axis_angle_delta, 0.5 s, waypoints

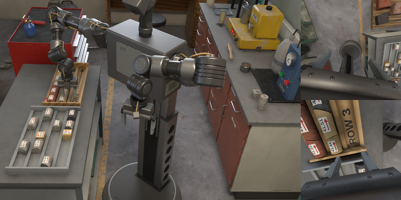R 169 -472 924, 0 0 -100, -65 76 0, 59. L 385 247 1242, 0 0 -100, 34 -94 0, 110. Base. Camera 1143 855 2128, -64 -47 -61, -62 78 5

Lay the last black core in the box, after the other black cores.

right position: 6.5 9.1 -1.6; rotation: 0.87 0.36 -0.32 0.1
left position: 0.0 0.0 0.0; rotation: -0.76 0.65 0.01 0.1
base: 0.0 0.0 0.0
